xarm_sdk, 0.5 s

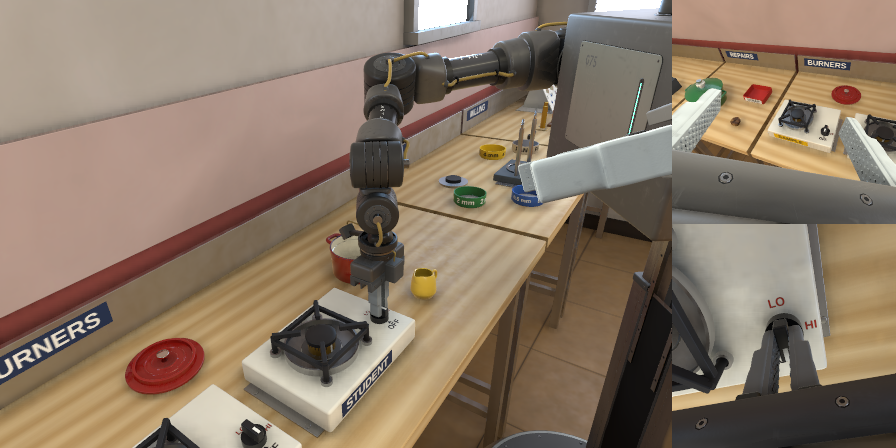R 487 7 927, 0 0 -100, -61 -79 0, 11. L 413 447 1357, 93 -20 -31, -30 -89 -34, 110. Camera 536 711 1464, 3 -89 -45, -100 -1 -6
right.set_servo_cartesian([487.3, 6.6, 927.1, 179.9, 0.1, -37.6])
right.set_gripper_position(82)
left.set_servo_cartesian([413.1, 446.6, 1356.8, -132.2, -62.5, -63.1])
left.set_gripper_position(850)

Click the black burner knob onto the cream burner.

right.set_servo_cartesian([487.4, 6.8, 930.0, 179.9, 0.1, -37.6])
right.set_gripper_position(183)
left.set_servo_cartesian([412.9, 446.7, 1357.0, -132.2, -62.5, -63.1])
